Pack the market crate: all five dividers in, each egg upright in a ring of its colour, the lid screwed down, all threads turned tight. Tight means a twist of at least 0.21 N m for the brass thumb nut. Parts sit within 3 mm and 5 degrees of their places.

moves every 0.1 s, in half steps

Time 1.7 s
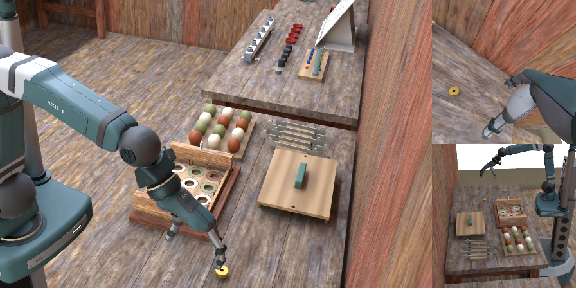C532 R499670421500600500588500452096t515488623i521606624m504606625e394602473

hold
Rm500498500
Ri498500500m500481499
Ri496500500m500456485
Ri495500500m501445462
Rm502458456
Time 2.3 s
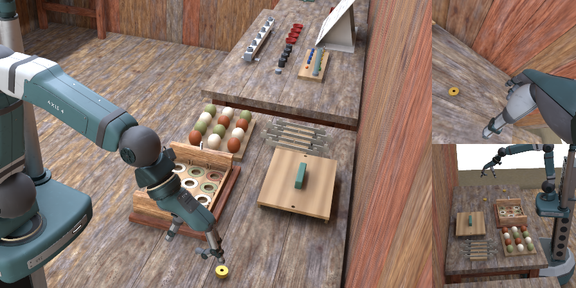C532 R499670421500600500588500452076t515488623i517605624m505553600e394602473

Ri498500500m502481468
Rm501495486
Rm501499494
Rt500501500i499499500m500500495
R504500512498494499500t500511501i499489501m500500497
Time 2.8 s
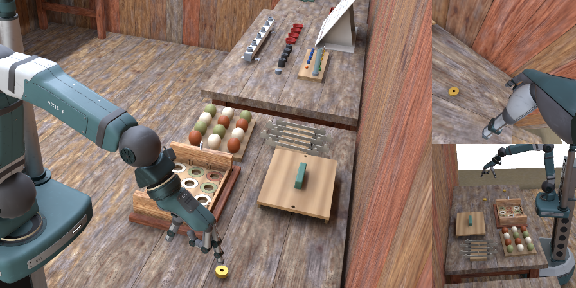C532 R499670422500600500588500453070t515489623i515604624m506543575e394602473

R512502532496486499500t500514501
R522504558493478500500t500515501i500486501
R530506578491470499500t500513500i500487500
R532506589488466499500t500513500i500487500
R535506593489464498500t500513500i500488500
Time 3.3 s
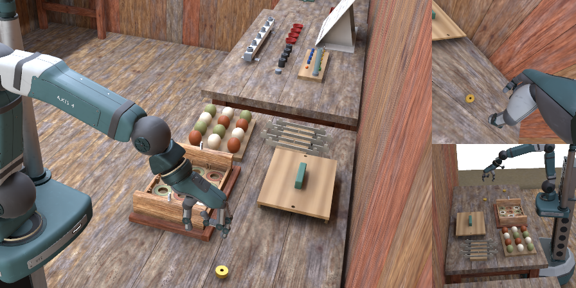C532 R505671438502600492597496476037t515511624i515582625m506543575e393602475

R532508593489464498500t500512500i500488500
R530508596488464497500t500510500i500488500
R524506598488464497500t500509500i500488500
R517506600489464495500t500509500i501488500
R512508601489466495500t500510500i500495500
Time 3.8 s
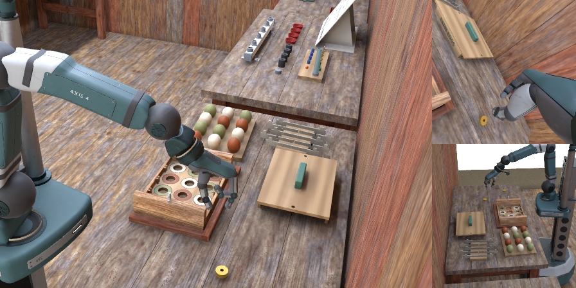C532 R512673463509598482599492509013t515526625i515564626m506543575e393602476

R507508601489466495500t500506500i500495500
R502506602489464495500t501509498i502488497m500500498
R495506602489464495500t500503500i500497500m500500499
R489506603490466493500t501514496i502487496m500500498
R486508601490466493500t499498500i499503501m500500501
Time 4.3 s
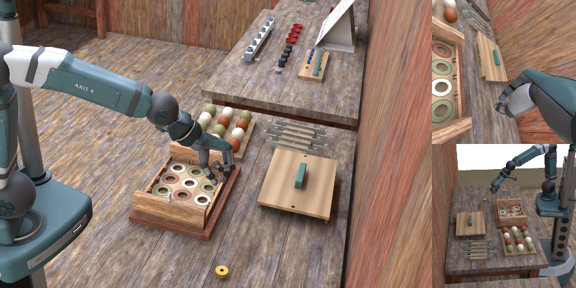C532 R511674488521595476591490541000t516538623i517553623m506543573e391602478

R480508602490464493500t499497501i499505501
R477506600488464492500t499494502
R472506597489464491500
R467508596491466492500
R463508595491466492500
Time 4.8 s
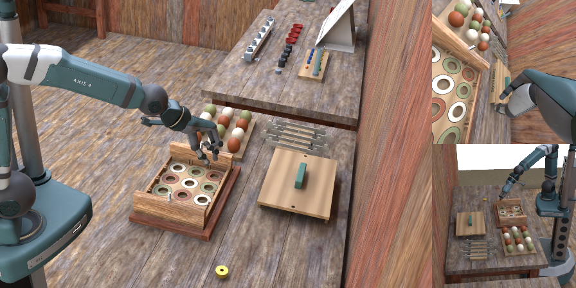C532 R505676512536590476572490569004t515533624i516561625m506543574e388602478

R460508593491464492500
R455506593491464489500
R453508589491466489500
R448508586492466490500
R442508584492466490500
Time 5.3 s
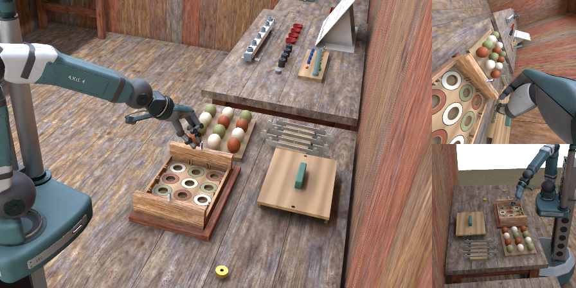C532 R494678535552583481545492589004t515533624i516561625m506543574e385602477

R437508581492464487500
R433508576492464487500
R427508569492466487500
R425508566494466487500
R420508562494466487500
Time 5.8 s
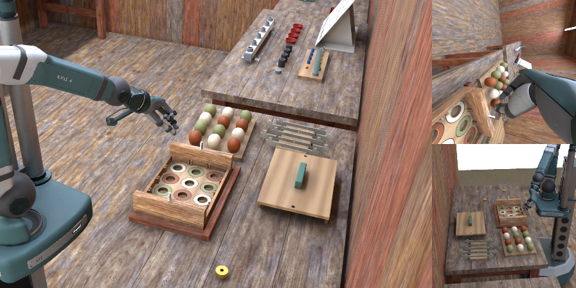C532 R476679553566575494514495599004t515533624i516561625m506543574e381602474

R418510558494466487500
R421510553494466487500
R426508550496468488500
R441506542497474491500
R457504529499482494500
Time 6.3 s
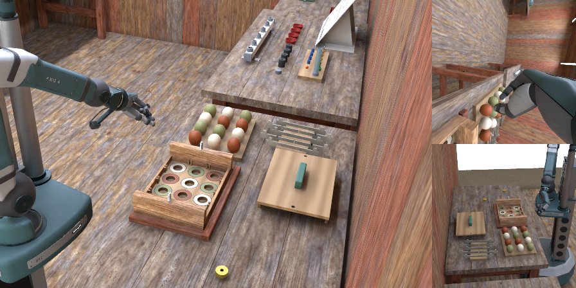C532 R459681566574567510487500599004t515533624i516561625m506543574e380602470

R475502517499490497500
hold
hold
R499500502
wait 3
B500500496
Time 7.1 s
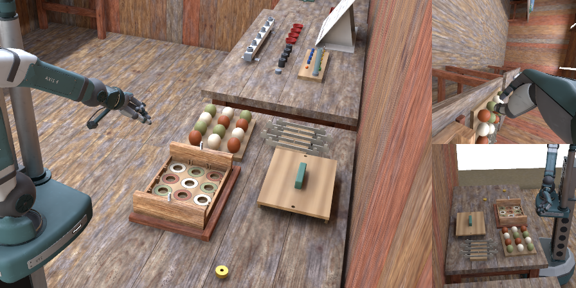C532 R457681567574566512484500599004t515533624i516561625m506543574e380602470

B500500489
B500500480
R501500498 B500500472
B500500464
B500500458
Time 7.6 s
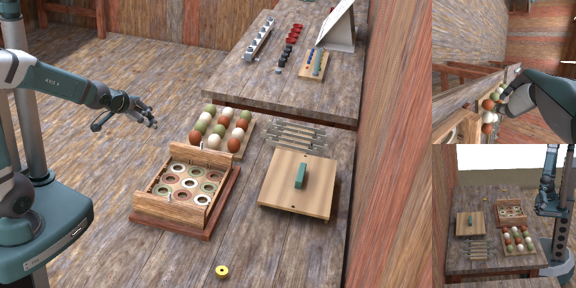C532 R464681560575566506492500600004t515533624i516561625m506543574e379602469

B500500452
B500500446
R501500498 B500500439
B500500434
B500500430
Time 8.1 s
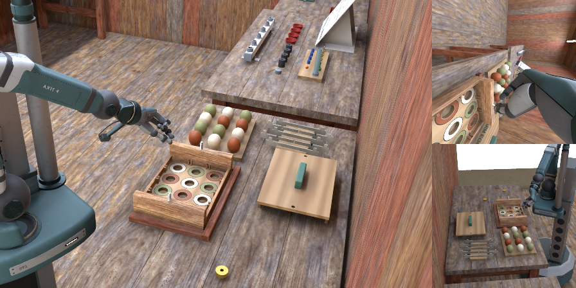C532 R477681539574566490513500599004t515533624i516561625m506543574e375602468

B500500425
B500500421
B500500419
B500500417
B500500416
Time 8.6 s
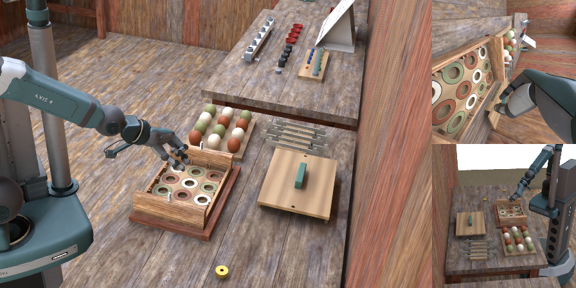C532 R489681507568566469541500591004t515533624i516561625m506543574e371602468

R499498497 B500500415
B500500415
B500500415
B500500417
R500500500 B500500420
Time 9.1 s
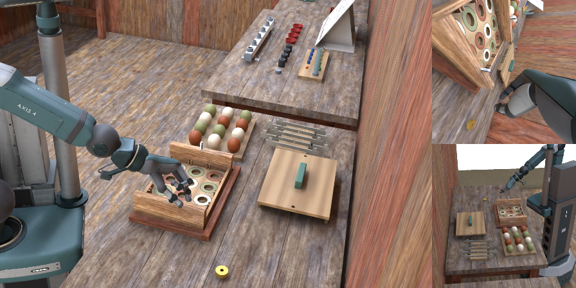C532 R490681469555566449568500574004t515533624i516561625m506543574e365602469

B500500423
B500500426
B500500430
B500500435
R500500500 B500500441
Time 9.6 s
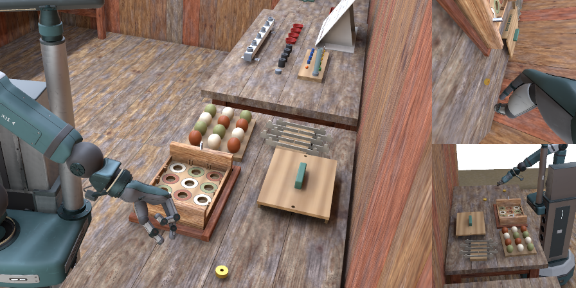C532 R482681439540566437585500553004t515533624i516561625m506543574e361602472

B500500447
B500500454
R500500500 B500500461
B500500467
B500500475
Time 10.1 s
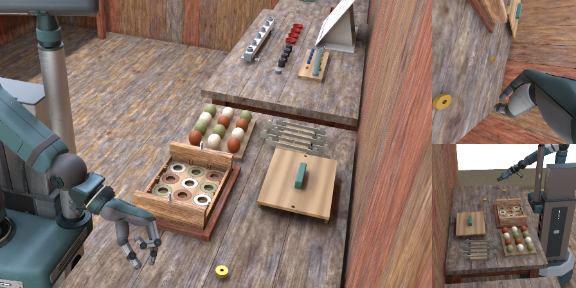C532 R473681422529566431592500538004t515533624i516561625m506543574e360602474

B500500483
R502500501 B500500491
B497500497
B485500500
R499498502 B469500500
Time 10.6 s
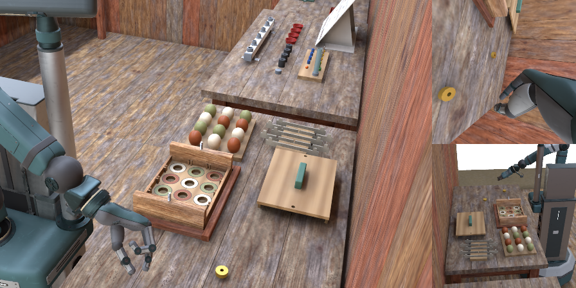C532 R471682420527567430594500535004t515533624i516561625m506543574e360602476

B456500500
B450500500
B450500500
B459500500
B473500500
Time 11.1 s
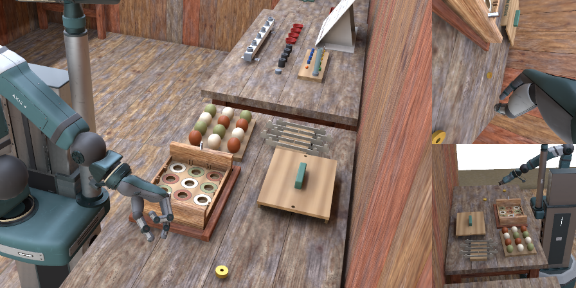C532 R478681444526566430594500535004t515533624i516561625m506543574e367602500

B490500501
B499500507
B502500517
B501500529
R501500503 B500500539
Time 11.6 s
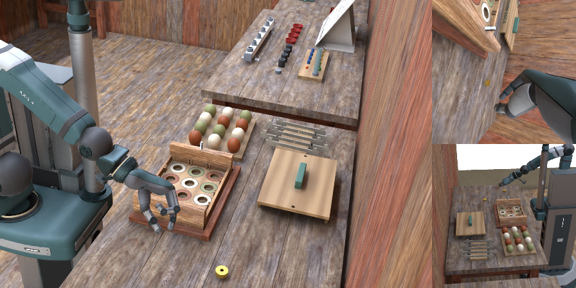C532 R482681451530566431592500540004t515533624i516561625m506543574e368602501

B500500549
R501500503 B500500557
B500500564
B500500570
B500500575
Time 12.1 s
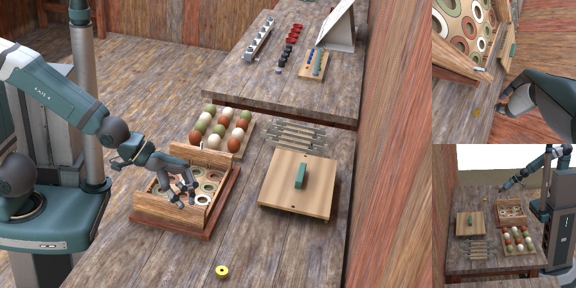C532 R493681474544567440581500559004t515533624i516561625m506543574e371602499

R500500500 B500500579
B500500581
B500500582
B500500580
B500500577
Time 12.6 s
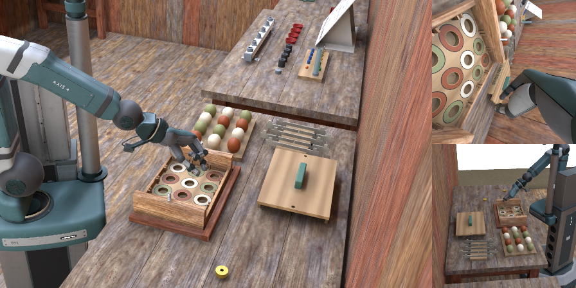C532 R499681509560567455560500580004t515533624i516561625m506543574e375602496

B500500573
B500500568
B500500561
B500500553
B500500543
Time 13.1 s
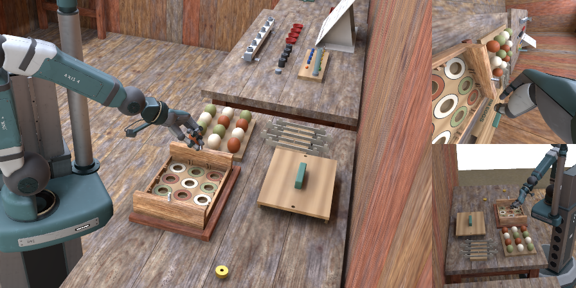C532 R497681537569567471539500592004t515533624i516561625m506543574e379602496

B500500533
B500500523
R501500498 B500500513
hold
hold
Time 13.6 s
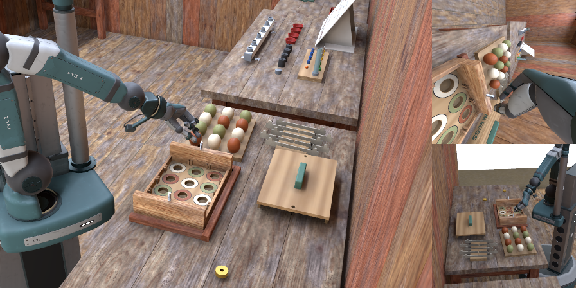C532 R495681546571566476532500595004t515533624i516561625m506543574e381602495

hold
R524502511 B500500500
R552506523
R581512534
R595512541500502500500
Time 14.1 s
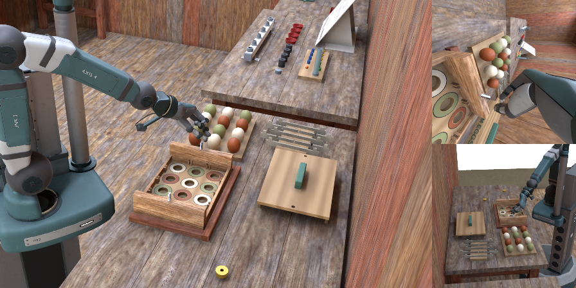C532 R504683550570567475533500595004t515533624i516561625m506543574e391602501

R603512544
R603514547
R603514547
R603512547
R603512547
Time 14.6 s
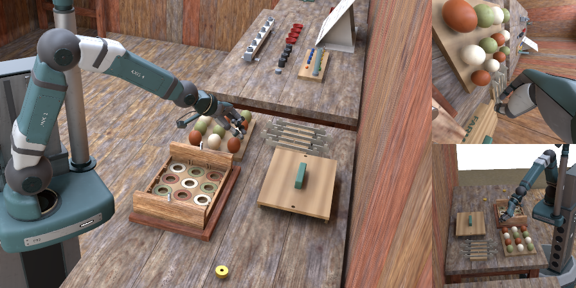C532 R532686562570567475534501594004t515533624i516561625m506543574e417608513

R602512546
R603512547
R603512547501500498500
R603512547
R601512547
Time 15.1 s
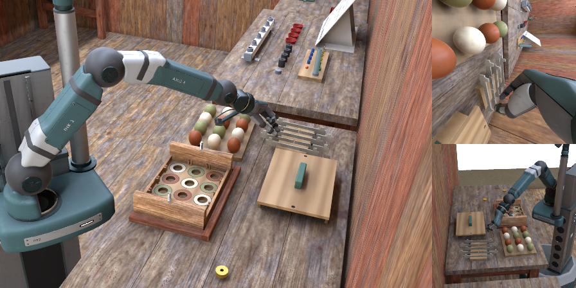C532 R560690574570567474534501594004t515533624i516561625m506543574e440623524

R601516547
R596524544
R574542533
R548556522
R523550513
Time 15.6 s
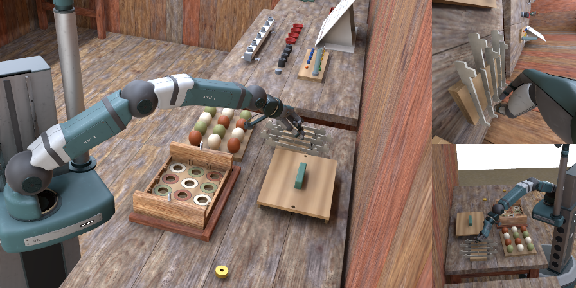C532 R581699584570567474534501594004t515533624i516561625m506543574e458648532

R508538506
R500520500501500498500
hold
hold
hold
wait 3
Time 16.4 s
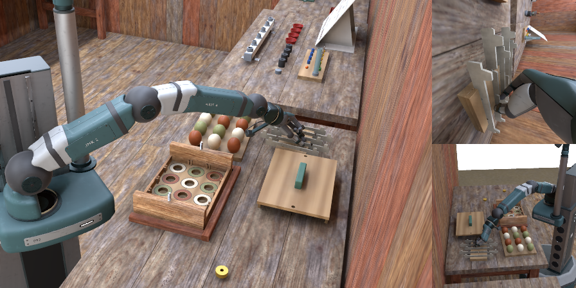C532 R582704584570566474534500594004t515533624i516561625m506543574e459650532

R498500496499498497500
R498500492499498494500
hold
R499500497
hold
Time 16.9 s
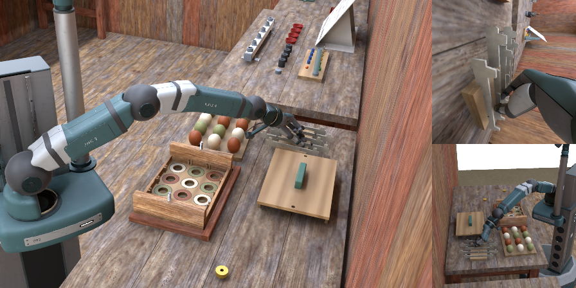C532 R582704583572564474534500594004t515533624i516561625m506543574e459649532

Rt500506500i500496500
hold
Rt500506500i500495500
Rt500505500i500495500
Rt500505500i501495500
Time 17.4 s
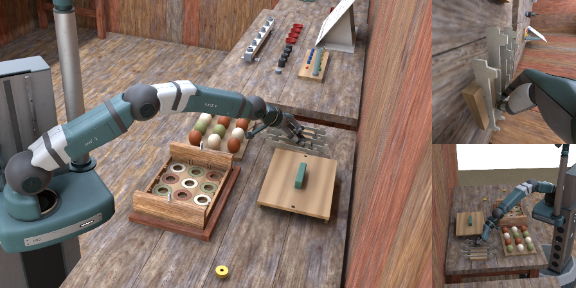C532 R582704583572564474534500594000t515539625i516556626m506543574e459649532

Ri501495500
Rt501504498i501496498m500500499
Rt501508497i501492497m500500497
Rt501511495i501490495
Rt501511496m500500497
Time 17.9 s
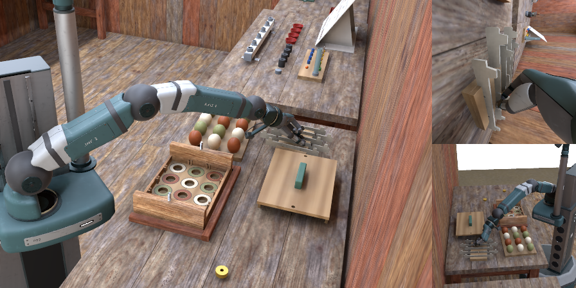C532 R582704583572564474534500594000t515541624i516554626m506544572e459649532

Ri502489496m500500497
Rm500500497
R500492500m500500497
R500480500
R500460500m500500497
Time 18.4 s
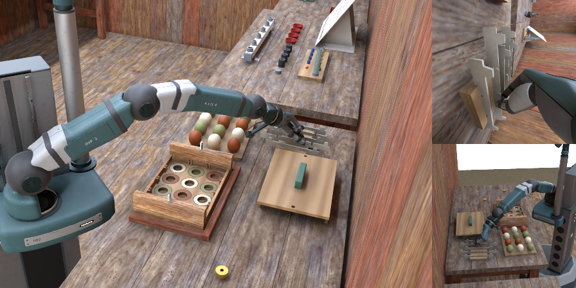C532 R582703583572564474534500594000t515541624i516554626m506544568e458648532

R498438499
R497418498500500500500
R498400496m500500497
R487404484504502498500
R467420463509506497500
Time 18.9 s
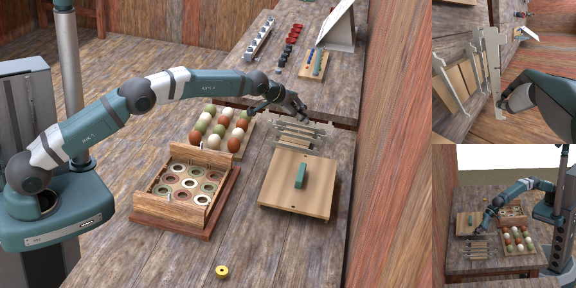C532 R581681582572564475534499594000t515541624i516554626m506544564e455642530

R447446446513510494500m500501499
R438474437517512492500
R447492443514510493500
R462498456509508497500
R479502474506504499500
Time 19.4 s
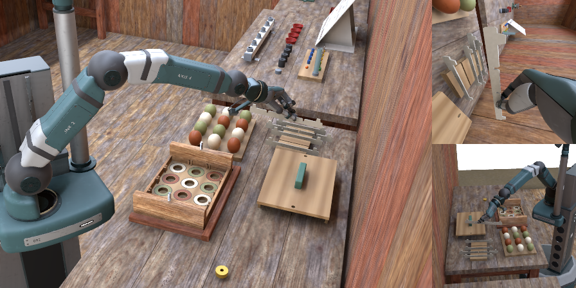C532 R568674568574563476542485590000t515541624i516554626m506545563e440621521

hold
R498500496
hold
hold
B500500495
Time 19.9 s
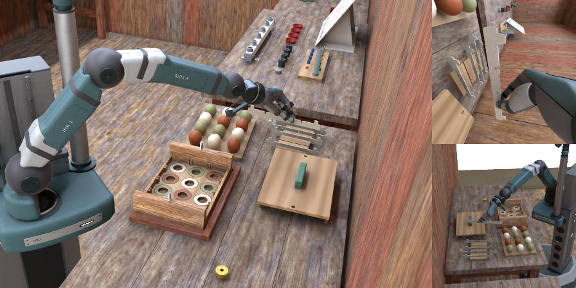C532 R566674567574563476542484589000t515541624i516554626m506545563e438620520

B500500482
R501500498500500500500 B500500466
B500500460
B500500468
B500500485
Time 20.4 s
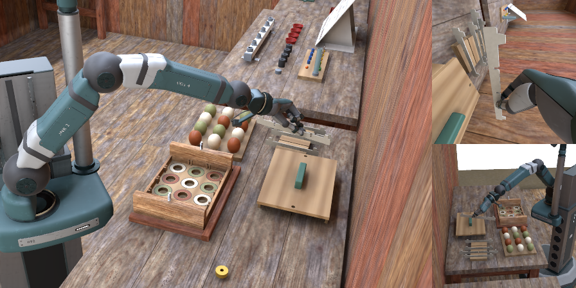C532 R571674547571563469551484584000t515541624i516554626m506545563e439620514

B496500494
R499500502 B491500493
B484500486
B478500479
R499498497t503510497 B472501472
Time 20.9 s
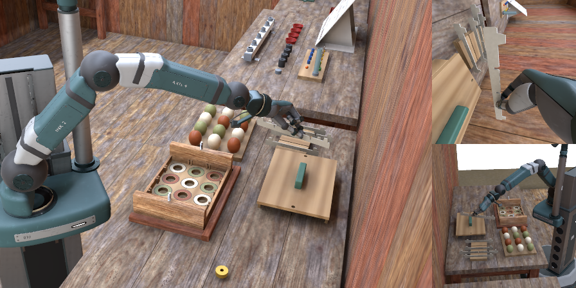C532 R570674545570563466555484582000t515541624i516554626m506545563e436620517

B466501466
B461501462
B456502457
B451502451
R499500497 B446503448
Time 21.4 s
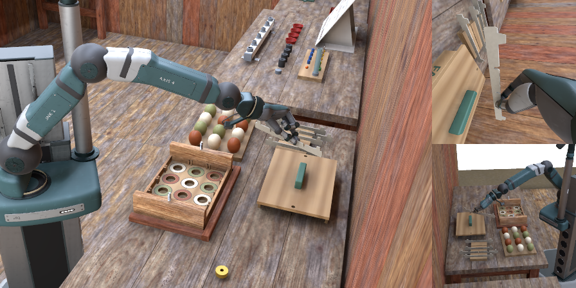C532 R564674535564563455567484573000t516541624i517554625m506545563e428620528

B442503444
B438504440
B435504438
B432504435
B429505432
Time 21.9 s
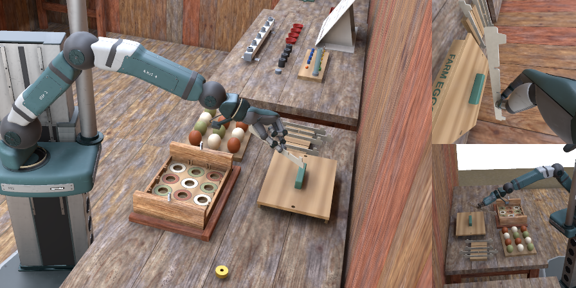C532 R553674525552563442582484556000t516541624i517554625m506545563e418620549

B428505430
R499500497 B427505430
B426505430
B425505428
R500500500500500500500 B426505429
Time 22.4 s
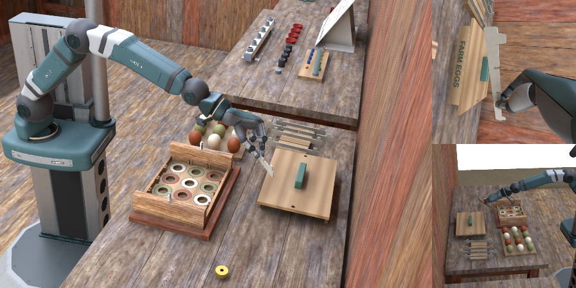C532 R536674516534563430593484532000t516541624i517554625m506545563e413620575

B426505428
B427505429
B429505432
B432505434
B435505438
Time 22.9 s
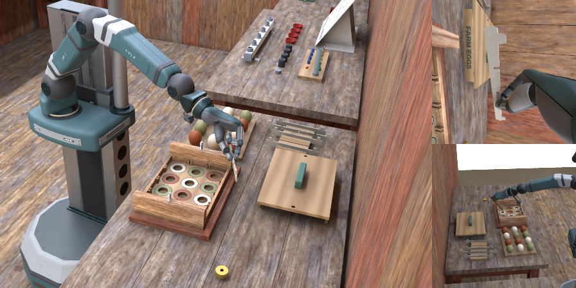C532 R519674511515563424599484506000t516541624i517554625m506545563e415620600

B438504442
B442504446
B446504449
R498500499 B451503454
B456503460
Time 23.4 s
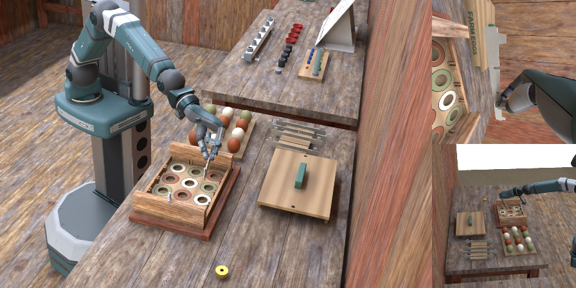C532 R504674511499563422598484486000t516541624i517554625m506545563e422620620

R502498501t501511496 B461502465
B466502471
R502500501 B472501478
B478501483
R502500501 B485501489
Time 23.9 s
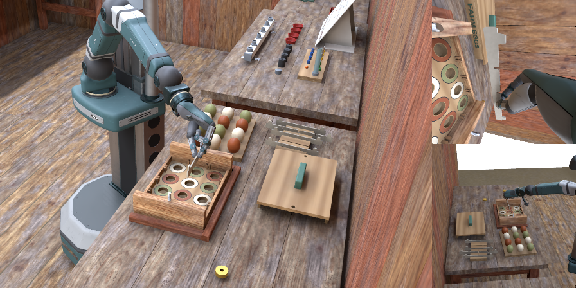C532 R497674513490563423596484475000t515541624i517554626m506545563e427620630

B491501493
hold
hold
R498500499
hold
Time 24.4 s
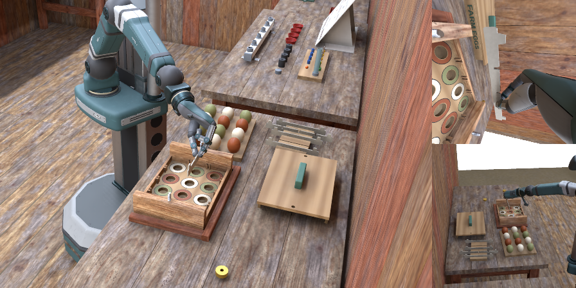C532 R498674514490563423595484474000t515541624i517554626m506545563e428620631

hold
hold
hold
hold
hold
